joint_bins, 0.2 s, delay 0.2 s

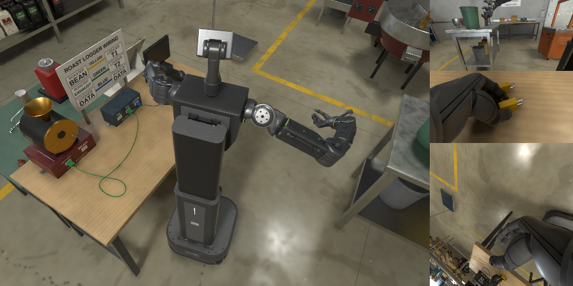R joints -39 71 28 82 136 -64 81, 424 -478 1059, 55 84 6, 16 -3 -99, 29, tips 12 18 105, 20 60 106, 5 60 105, -8 34 55, -18 33 50. L joints 67 39 -113 56 148 -73 -77, 418 221 868, -61 -8 -79, -13 99 0, 13, tips 13 -25 104, 20 -49 106, 5 -51 105, -8 -34 55, -18 -33 50. Torso joints 839. Base. Camera -739 -208 2096, 60 14 -79, 28 -96 5

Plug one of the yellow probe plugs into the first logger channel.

128 128 128 128 128 128 128 92 128 128 128 128 128 128 128 128 128 128 128 128 128 128 128 128 128 128 128 128 128 128 0 128 127 128 128 128 128 128 127 128 128 128 128 128 128 128 128 128 128 128
